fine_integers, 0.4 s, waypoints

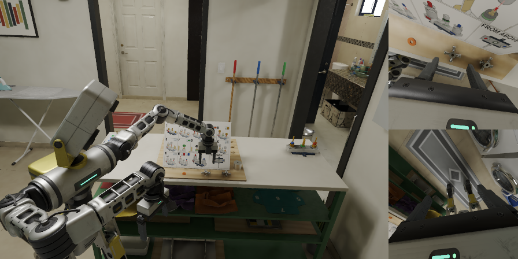R 404 7 263, 0 0 -100, 0 -100 0, 110. L 288 667 100, 0 0 -100, 84 55 0, 67. Base. Camera 799 -484 927, -42 79 -44, 88 48 3
40439,729,26310,-31413,30,-5,11000,28805,66659,9950,-14964,-27611,-49,6733,0,0,0

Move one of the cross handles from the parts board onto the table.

40442,727,26309,-31414,31,-5,11000,28532,66521,2276,-14958,-27611,-45,6733,-12,1,1
